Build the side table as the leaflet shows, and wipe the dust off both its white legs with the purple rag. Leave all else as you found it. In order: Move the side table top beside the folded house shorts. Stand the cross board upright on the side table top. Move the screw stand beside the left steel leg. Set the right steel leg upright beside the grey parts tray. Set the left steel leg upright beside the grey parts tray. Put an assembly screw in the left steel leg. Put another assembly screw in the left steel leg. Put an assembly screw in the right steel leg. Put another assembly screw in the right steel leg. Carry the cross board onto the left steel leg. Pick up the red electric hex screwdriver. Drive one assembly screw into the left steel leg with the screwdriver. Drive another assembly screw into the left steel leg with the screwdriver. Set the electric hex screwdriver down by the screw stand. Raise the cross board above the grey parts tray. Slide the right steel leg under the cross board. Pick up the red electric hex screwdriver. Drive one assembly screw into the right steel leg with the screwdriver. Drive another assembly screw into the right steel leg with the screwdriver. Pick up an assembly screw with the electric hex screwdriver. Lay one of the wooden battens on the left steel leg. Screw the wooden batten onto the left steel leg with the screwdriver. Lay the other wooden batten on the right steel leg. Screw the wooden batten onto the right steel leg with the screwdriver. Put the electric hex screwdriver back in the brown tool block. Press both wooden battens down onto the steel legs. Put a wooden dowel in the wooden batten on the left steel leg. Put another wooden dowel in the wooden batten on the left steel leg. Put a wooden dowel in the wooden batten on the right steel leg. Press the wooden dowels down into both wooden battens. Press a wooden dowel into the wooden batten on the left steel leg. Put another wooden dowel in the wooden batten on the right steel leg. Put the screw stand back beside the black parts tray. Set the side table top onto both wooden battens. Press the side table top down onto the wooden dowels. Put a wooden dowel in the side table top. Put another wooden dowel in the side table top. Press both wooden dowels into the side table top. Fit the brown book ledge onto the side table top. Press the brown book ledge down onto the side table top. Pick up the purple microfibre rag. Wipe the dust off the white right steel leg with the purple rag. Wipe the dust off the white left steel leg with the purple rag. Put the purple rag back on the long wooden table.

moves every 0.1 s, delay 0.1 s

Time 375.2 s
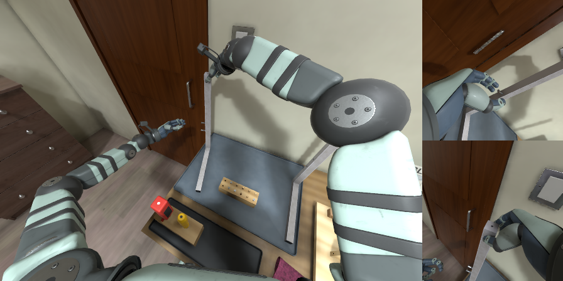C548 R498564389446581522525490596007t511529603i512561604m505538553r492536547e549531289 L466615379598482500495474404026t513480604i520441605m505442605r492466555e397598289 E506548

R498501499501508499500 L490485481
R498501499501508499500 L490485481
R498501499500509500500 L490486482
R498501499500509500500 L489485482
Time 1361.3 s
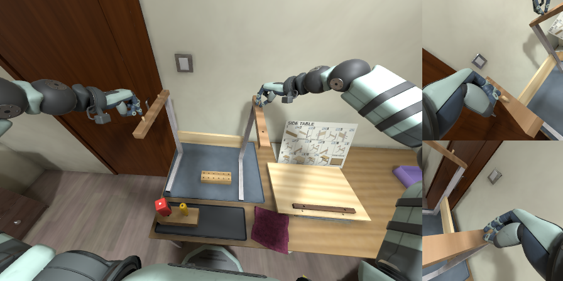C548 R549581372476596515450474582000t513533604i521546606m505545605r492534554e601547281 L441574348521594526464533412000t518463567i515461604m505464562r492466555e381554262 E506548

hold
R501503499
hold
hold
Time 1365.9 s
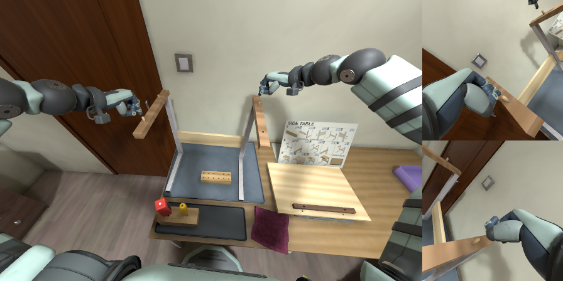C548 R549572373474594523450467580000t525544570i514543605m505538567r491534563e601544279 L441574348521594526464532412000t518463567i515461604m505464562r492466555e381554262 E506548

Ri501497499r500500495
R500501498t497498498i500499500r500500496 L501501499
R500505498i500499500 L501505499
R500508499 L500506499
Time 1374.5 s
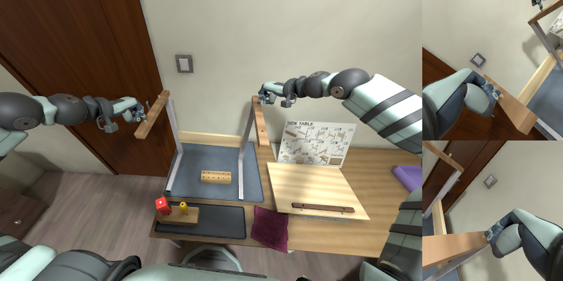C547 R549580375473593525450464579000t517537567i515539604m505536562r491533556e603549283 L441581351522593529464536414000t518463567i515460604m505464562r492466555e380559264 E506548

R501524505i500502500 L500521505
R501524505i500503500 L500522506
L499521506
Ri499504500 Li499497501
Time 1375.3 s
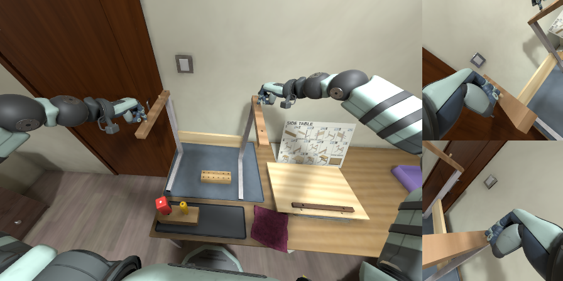C547 R549580376473593526450464579000t517537567i514541605m505536562r491533556e603550283 L440582351522593530464536414000t518463567i514459605m505464562r492466555e380559265 E506548

Ri499505501
hold
Li499497501
Ri499505501 Li499496501
Ri499506501 Li499497501
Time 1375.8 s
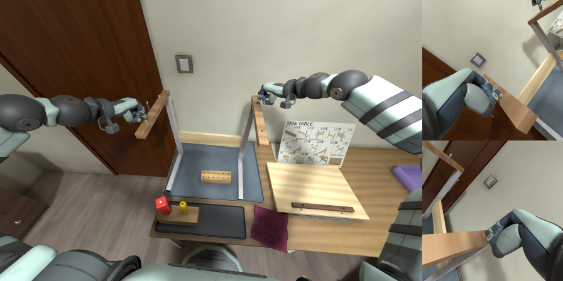C547 R549580375473593526450464579000t517537567i514542605m505536562r491533556e603550283 L440582352522593530464536414000t518463567i514459605m505464562r492466555e380559265 E506548

R500519506i499506501 L499516505i500498500
R500515505 L499512505
R500510504i499505501 L500508504i500499500
R500505503e500502501 L500503502i499494502
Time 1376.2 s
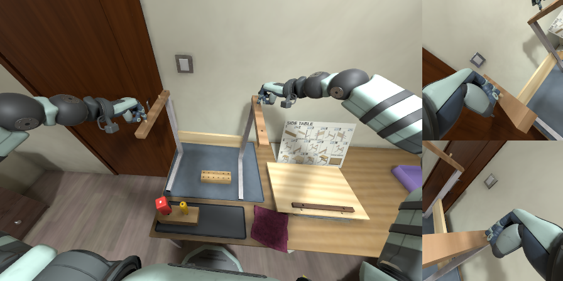C547 R549580375474593525450465579000t517537567i514542605m505536562r491533556e603549282 L440581351522593528464535413000t518463567i515459604m505464562r492466555e380558264 E506548

R500500502i499506501 L500498501i499499501
R501496500i499506501 L500495500
R501493498i499506501 L501491497
R500489496 L501488494i500503499
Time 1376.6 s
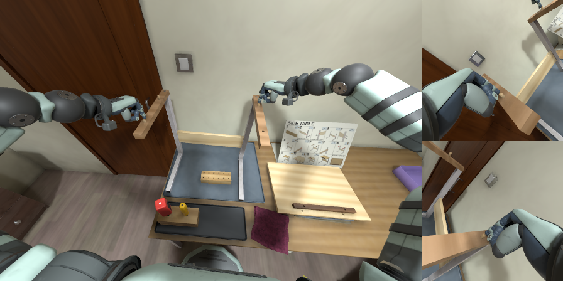C548 R550579373475594522450467580000t517537567i514543605m505536562r491533556e603547279 L440580349521594526464532412000t518463567i514457605m505464562r492466555e381556261 E506548

R500489495i500499500 L501490494
R501493496i500497499 L501494497
hold
L500500500
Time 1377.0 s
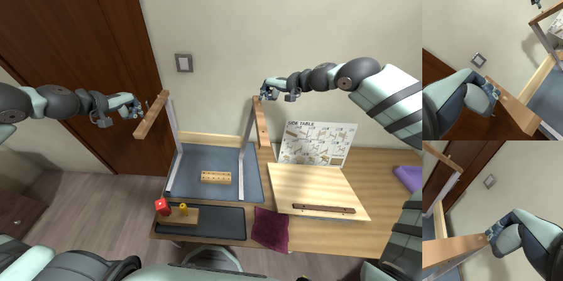C547 R550575373475594523450467580000t517537567i514541605m505536562r491533556e603546279 L441576348521594527464533413000t518463567i514460605m505464562r492466555e381555262 E506548

hold
hold
hold
L501499498
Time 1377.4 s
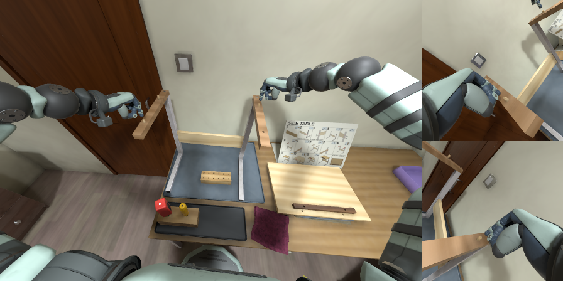C548 R550576373475594523450467580000t517537567i514541605m505536562r491533556e603546279 L440576348521594526464533413000t518463567i514460605m505464562r492466555e381555261 E506548

hold
hold
hold
hold
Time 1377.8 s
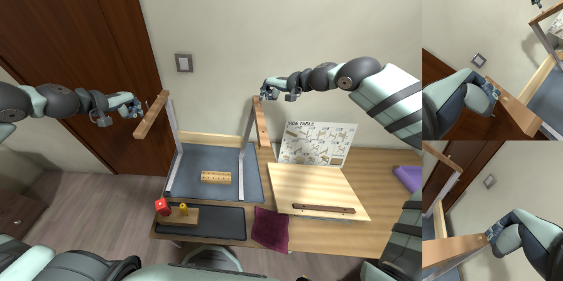C548 R550575373475594523450467580000t517537567i514541605m505536562r491533556e603546279 L441576348521594527464533413000t518463567i514460605m505464562r492466555e381555261 E506548

R500500498 L500500498
R500500498 L500501498
hold
hold
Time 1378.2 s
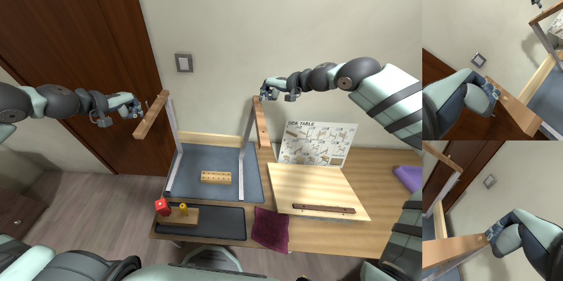C548 R550576373475594523450467580000t517537567i514541605m505536562r491533556e603546279 L440577348521594527464533413000t518463567i514460605m505464562r492466555e381555261 E506548

hold
R500491499 L501497500
R500482498 L501494503
R500485498 L502492512
L503493523
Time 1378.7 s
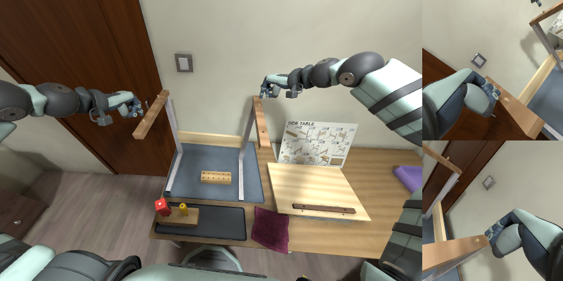C548 R549571373474594523450467580000t517537567i514541605m505536562r491533556e601544279 L441575350521594527464533413000t518463567i514460605m505464562r492466555e382553263 E506548

L505495533
L507498539
L507499542e521487530
L505499540
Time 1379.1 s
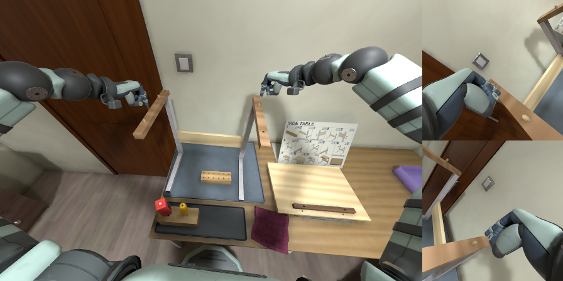C548 R549571373475594523450467580000t517537567i514541605m505536562r491533556e601544279 L443574365521594526464532412000t518463567i514460605m505464562r492466555e390545273 E506548

L505499536
L504500531
L503502523
L502503516
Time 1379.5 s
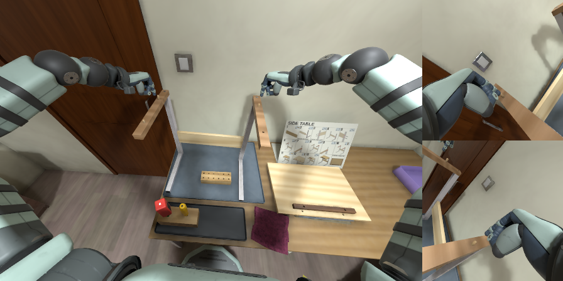C548 R549571372475594523450467580000t517537567i514541605m505536562r491533556e601544278 L445574381521594526464532413000t518463567i514460605m505464562r492466555e398542283 E506548

L501502509
L500500503
hold
hold
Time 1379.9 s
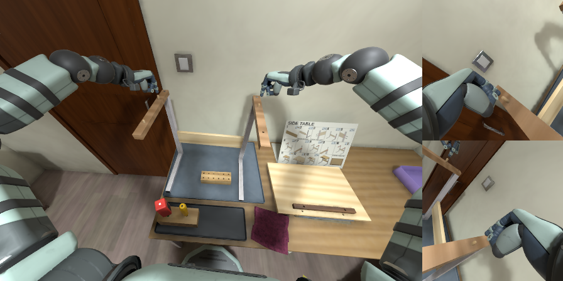C548 R549571372475594523450467580000t517537567i514541605m505536562r491533556e601544278 L445575385521594526464533413000t518463567i514460605m505464562r492466555e400542285 E506548

hold
hold
L501500499
Rt500500507i499507502m500500504
Rt499493525i500523504m499504519
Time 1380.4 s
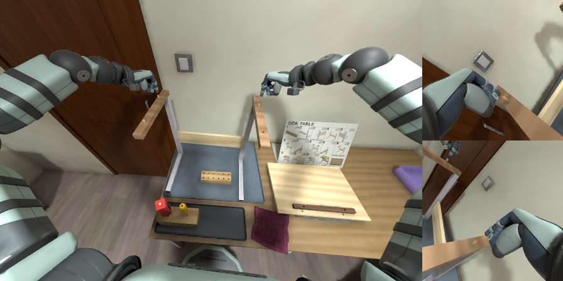C548 R549571372475594523450467580000t517537568i514541605m505536562r491533556e601544278 L445575385521594526464533413000t518463567i514460605m505464562r492466555e400542285 E506548

Rt497473536i503537502m499520535
Rt496457528i503535499m501546537
Rt497461512i505526496m501545523
Rt498476499i504514496m501533506
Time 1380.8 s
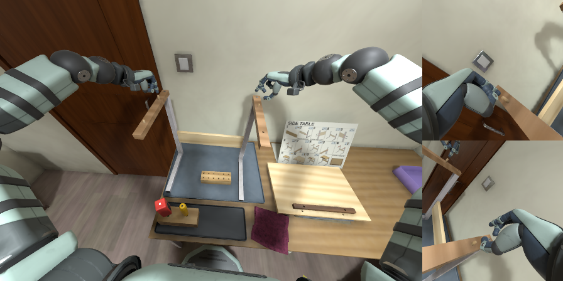C548 R549571372475594523450467580054t514506606i516579607m505566604r491533556e601544278 L445575385521594526464533413000t518463567i514460605m505464562r492466555e400542285 E506548

Rt499490498m500515500
hold
Rm500503500
R501500498t500505501i501500500m500499500
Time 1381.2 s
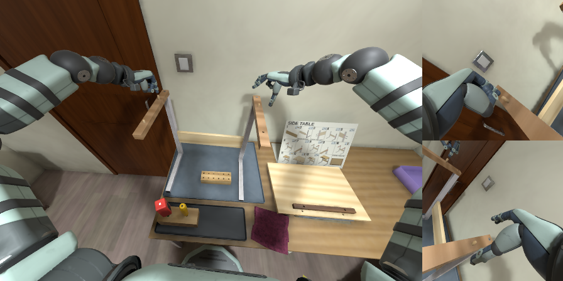C548 R549571372475594523450467580081t512490603i520586605m505589606r491533556e601544278 L445575385521594526464533413000t518463567i514460605m505464562r492466555e400542285 E506548

R505501496500499501500t500509501i500497500m500495499
R511503494500499502500t500511501i500494500m500491500
R525508489499498504500t500511500i500492499m500490500
R538513483499497506500t500511500m500489500
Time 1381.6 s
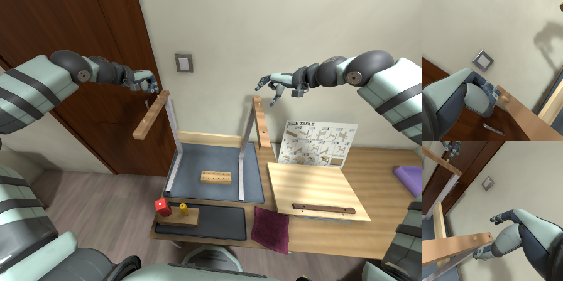C548 R555573370471593522449466579065t513502605i520578606m505581605r491533556e606546275 L445575385522594526464533413000t518463567i514460605m505464562r492466555e401542285 E506548

R548516479499497507500t500511500i500494499m500489500
R549519478498497508500t500511500i500493500m500489500
R538524480498497506500t500512500i500491500m500489500
R522529484499497503500t500511500i500490500m500489500e513521489
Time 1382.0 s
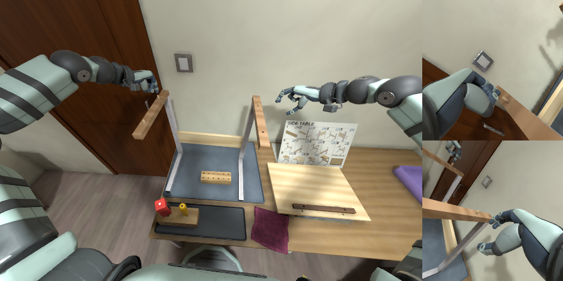C548 R573581362461590518450462578040t513515605i520569605m505567605r491533556e616555266 L445575385521594527464533413000t518463567i514460605m505464562r492466555e399542285 E506548

R500537490500499499500t500509500i500489500m500489500e509521495
R482544493501500496500t500503500i500489500m500495500
R473547495501500495500t500503500i500495500m500495500
R471549495502501494500t500500499i500499500m500499500
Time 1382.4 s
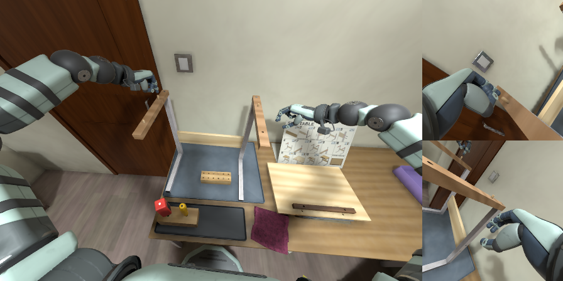C548 R569600359464592518447464577022t513522605i520557606m505558605r491533556e619563264 L445575385521594526464533413000t518463567i514460605m505464562r492466555e400542285 E506548

R470548495502501494500t500505499i500498499m500497499r500501499
R471548495502501494500t500501500i500498500m500498500
R471549495502501495500t500501500m500498500
R471549495502501495500t501504499i500497499m500497499r500500499e491519518
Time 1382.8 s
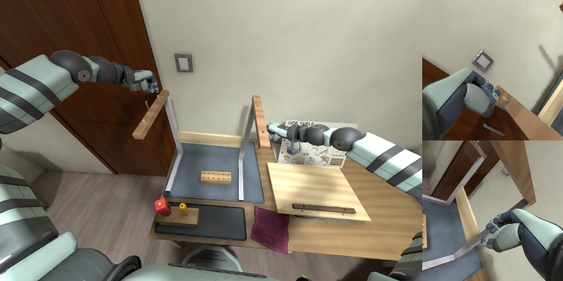C548 R558619357472594521446466577018t513525604i520555605m505555605r491534555e619567267 L445575385521594526464533413000t518463567i514460605m505464562r492466555e400542285 E506548

R471549495502501494500t500499500i500499500m501500500r500500501e488520521
R471549495502501494500m500501500e485520523
R472549495502501494500e483522522
R472549494502501494500
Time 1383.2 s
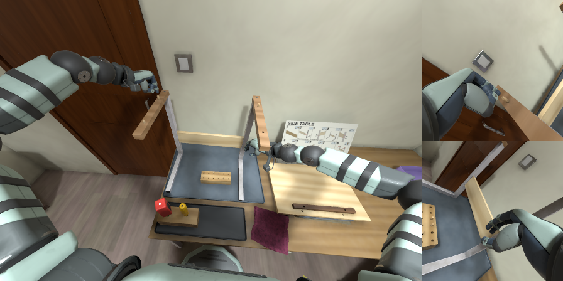C548 R544643355481595524444469577017t513524604i520554605m505555605r491534556e612577277 L445575385521594526464533413000t518463567i514460605m505464562r492466555e400542285 E506548

R471548495502501494500
R471547496501501495500
R469542497498501495500
R467534499495502494500e465520524
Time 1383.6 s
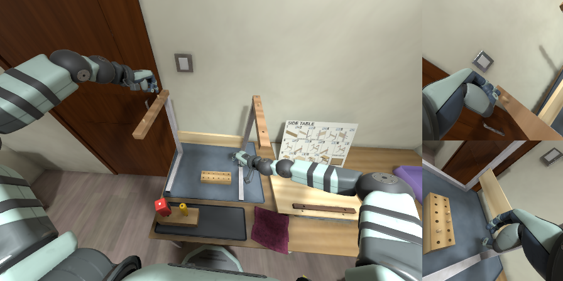C548 R533662354489596525443473577018t512524604i520554605m505555605r491534556e605585285 L445575385521594526464533413000t518463567i514460605m505464562r492466555e400542285 E506548

R463523503490502494500e458513526
R462514506486503495500
R467513506486503496500
R475517505488503497500
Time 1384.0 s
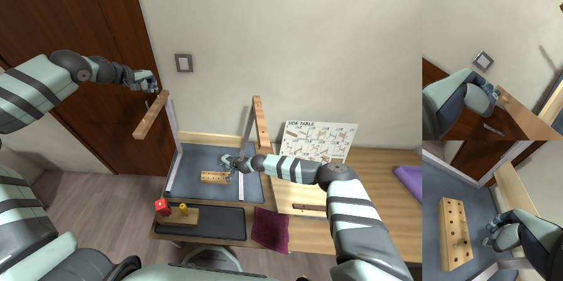C548 R516673356498600507444493583018t512524604i520554605m505555605r491534556e583591298 L445575385521594526464533413000t518463567i514460605m505464562r492466555e400542285 E506548

R486522502493501498500
R495524500 L502498498
R501518499500500500500
R502509499
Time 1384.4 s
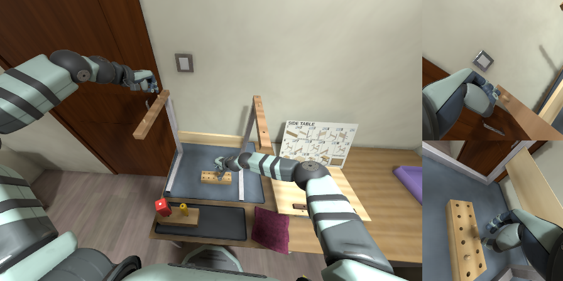C548 R512683356500600500445500583018t512524604i520554605m505555605r491534556e574596299 L445575385521594526464533413000t518463567i514460605m505464562r492466555e401542285 E506548

R501503498
hold
hold
hold
